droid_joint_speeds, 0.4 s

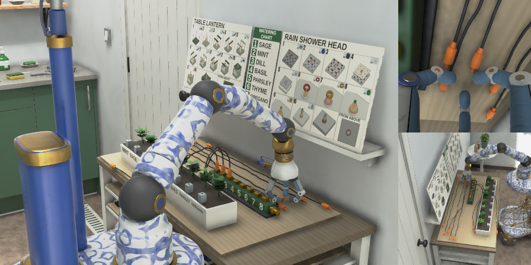R joints -27 51 -22 76 21 51 14, 638 138 882, 12 2 -99, 97 -23 11, 29, tips 0 -23 133, 19 11 133, -20 12 132. Torso joints 528. Base. Camera -423 -1028 1623, 50 81 -31, 85 -53 0

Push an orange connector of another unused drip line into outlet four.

[0.04, 0.03, 0.02, 0.01, 0.01, -0.04, -0.02, 0.79, 0.000, 0.000, 0.000, 0.000, 0.000, 0.000, 0.000, 0.000, 0.000, 0.000, 0.000, 0.000, 0.000]
